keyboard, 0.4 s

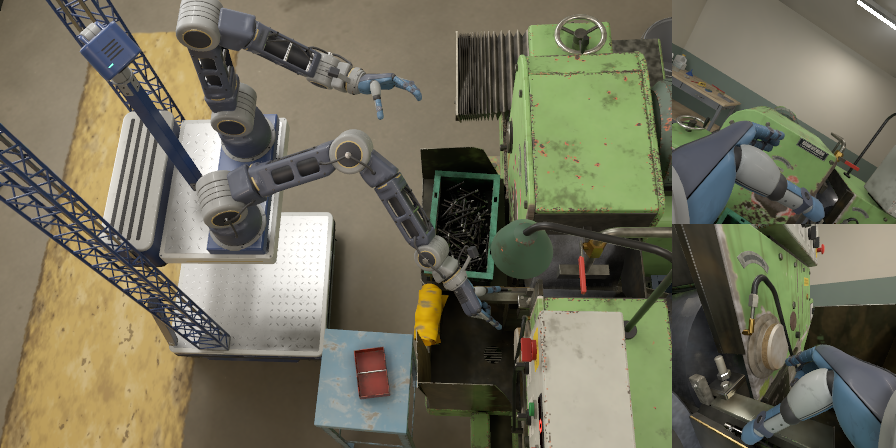R 147 1776 530, 82 57 -9, -6 -8 -100, 61, tips 15 -11 103, 13 89 104, 5 37 63, -8 33 55. L -63 1437 932, 46 8 -88, -89 11 -45, 81, tips 13 10 103, 18 -89 104, 3 -89 105, -11 -90 102. Camera 2822, -13 91 40, 99 15 0

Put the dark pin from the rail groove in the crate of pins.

R> a25 f1 w1 thumb -1 0 0
